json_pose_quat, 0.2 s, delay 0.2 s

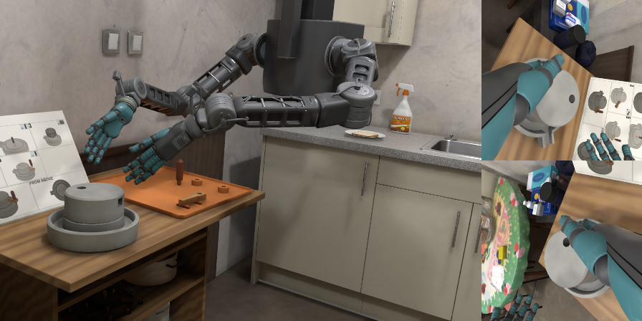R 723 -18 257, 22 96 -20, 67 -30 -68, 27, tips 55 104 74, 26 142 97, 4 151 104, -18 145 97. L 723 106 258, 18 -96 -19, -68 -26 68, 28, tips 55 -104 74, 27 -143 98, 5 -152 104, -18 -145 97. Base. Camera 1369 1178 518, -66 -72 -23, -74 66 7
{"right": {"position": [0.723, -0.018, 0.257], "rotation": [0.550, -0.742, -0.221, -0.313], "gripper": 0.027, "thumb": [0.055, 0.104, 0.074], "index": [0.026, 0.142, 0.097], "middle": [0.004, 0.151, 0.104], "ring": [-0.018, 0.145, 0.097]}, "left": {"position": [0.723, 0.106, 0.258], "rotation": [0.559, 0.735, -0.236, 0.303], "gripper": 0.028, "thumb": [0.055, -0.104, 0.074], "index": [0.027, -0.143, 0.098], "middle": [0.005, -0.152, 0.104], "ring": [-0.018, -0.145, 0.097]}, "base": [0.000, 0.000, 0.000]}

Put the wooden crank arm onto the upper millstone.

{"right": {"rotation": [0.552, -0.740, -0.223, -0.313], "gripper": 0.029, "thumb": [0.055, 0.104, 0.075], "index": [0.026, 0.143, 0.097], "middle": [0.005, 0.154, 0.102]}, "left": {"position": [0.723, 0.107, 0.258], "rotation": [0.560, 0.734, -0.236, 0.302], "gripper": 0.029, "thumb": [0.055, -0.104, 0.075], "index": [0.026, -0.144, 0.097], "middle": [0.004, -0.153, 0.102]}, "base": [0.000, 0.000, 0.001]}
